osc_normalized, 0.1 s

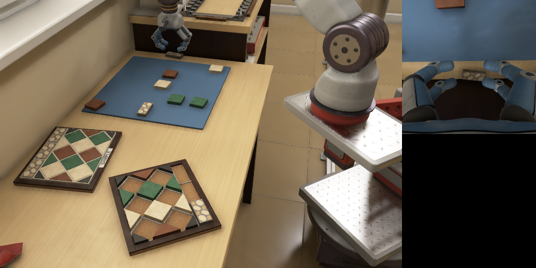R 536 -648 58, -5 -3 -100, 74 -67 -1, 48, tips 18 -32 131, 18 32 131, -18 32 131, -18 -32 131. Base. Camera 1085 645 670, -37 -72 -59, -89 46 0

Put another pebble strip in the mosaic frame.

[-0.019, -0.063, -0.023, -0.003, -0.009, -0.022, 0.24, 0.000, 0.000, 0.000, 0.000, 0.000, 0.000, 0.000, 0.000, 0.000, 0.000, 0.000, 0.000, 0.000, 0.000, 0.000]
